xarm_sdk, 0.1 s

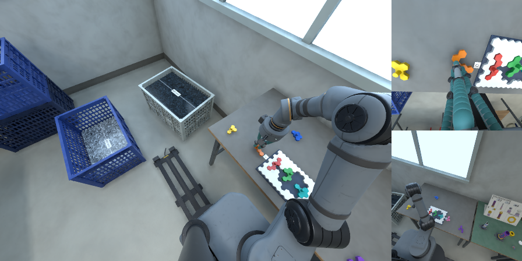R 428 265 835, 0 -1 -100, 75 -66 1, 12. Base. Camera -19 223 1504, 30 40 -86, 80 -60 0
arm.set_servo_cartesian([428.2, 264.9, 834.5, 179.6, 0.2, 48.8])
arm.set_gripper_position(80)
base.move(0.0, 0.0, 0.0)

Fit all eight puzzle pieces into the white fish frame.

arm.set_servo_cartesian([428.8, 260.7, 856.5, 179.6, 0.2, 47.8])
arm.set_gripper_position(1)
base.move(0.0, -0.1, 0.0)
